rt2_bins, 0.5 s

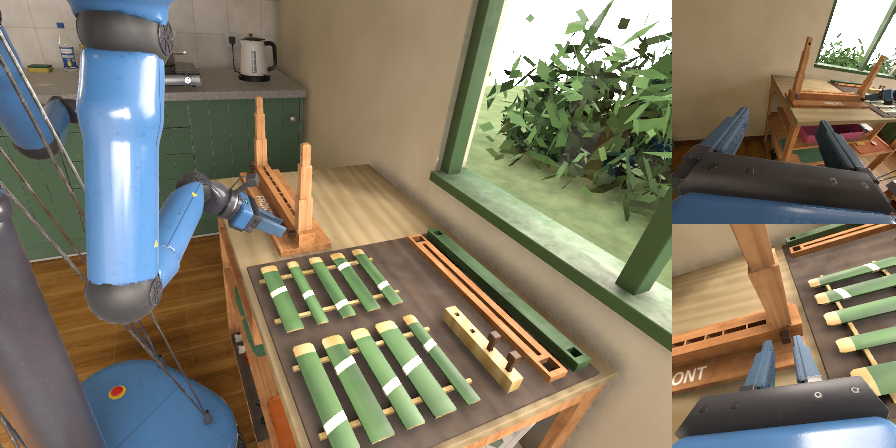R 368 -264 73, 62 -55 -56, -68 -73 -4, 28. L 527 418 169, 54 -83 -14, -84 -55 0, 94. Base. Camera -319 -737 589, 78 35 -52, 45 -89 7

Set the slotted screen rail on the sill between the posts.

0 138 155 197 155 89 77 180 128 128 128 128 128 128 0 128 128 128
